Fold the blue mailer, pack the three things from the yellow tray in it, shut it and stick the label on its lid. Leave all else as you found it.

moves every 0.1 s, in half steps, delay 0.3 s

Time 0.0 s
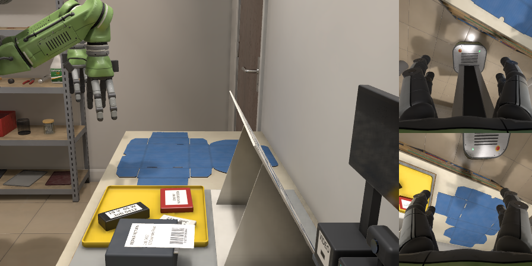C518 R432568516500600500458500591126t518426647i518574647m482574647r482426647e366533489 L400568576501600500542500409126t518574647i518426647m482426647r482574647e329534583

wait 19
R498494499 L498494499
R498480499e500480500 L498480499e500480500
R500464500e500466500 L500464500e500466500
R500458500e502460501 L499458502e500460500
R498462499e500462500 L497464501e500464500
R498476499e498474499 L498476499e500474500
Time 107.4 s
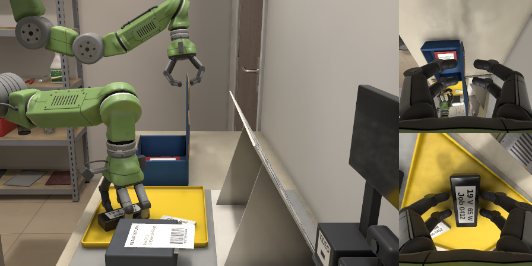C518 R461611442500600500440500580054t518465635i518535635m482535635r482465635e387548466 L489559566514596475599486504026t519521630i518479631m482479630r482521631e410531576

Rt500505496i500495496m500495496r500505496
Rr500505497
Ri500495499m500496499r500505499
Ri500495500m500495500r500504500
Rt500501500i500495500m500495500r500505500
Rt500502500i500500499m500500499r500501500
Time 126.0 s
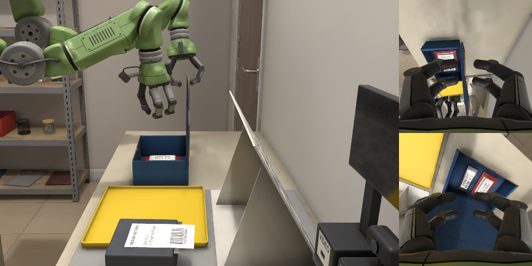C518 R473567506510599513440496580028t519477631i518521630m482521630r482479630e396532480 L489559566514596474599486504026t519521630i518479631m482479630r482521631e410530576

R519470457499442487500r500499501
R521472461499440487500e526486486
R525474466499440487500e530480486
R534484474500446488500e538486489
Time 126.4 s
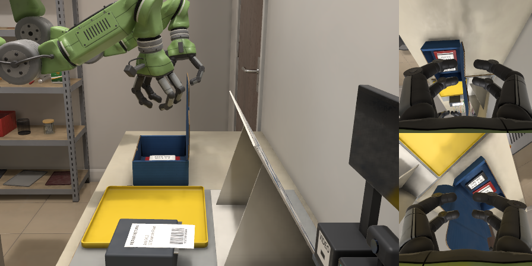C518 R476560495512598518415501552025t519479630i518520630m482520630r482480630e398530477 L489559566514596475599486504026t519521630i518479631m482479630r482521631e410530576

R543496485500454488500e545492489
R559512498501462491500
R564522508501470491500
R541516507502484494500
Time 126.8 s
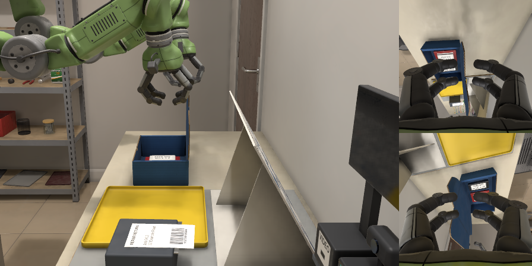C518 R483556488512596524401509512026t519479631i518521630m482521631r482479631e404527474 L489559566514596475599486504026t519521630i518479631m482479630r482521631e410530576

hold
hold
R494496501
hold
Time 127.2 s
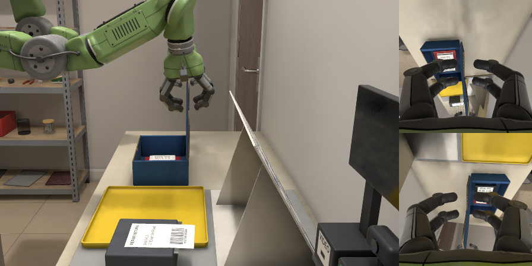C518 R494559489511596527401513494026t519479631i518521630m482521631r482479631e415527473 L489560566514596475599486504026t519521630i518479631m482479630r482521631e410530576

hold
hold
hold
hold
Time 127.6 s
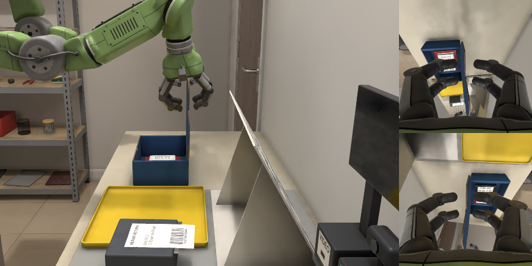C518 R494559489512596527401514494026t519479631i518521630m482521631r482479631e415527473 L489559566514596475599486504026t519521630i518479631m482479630r482521631e410530576

hold
hold
hold
R498500499
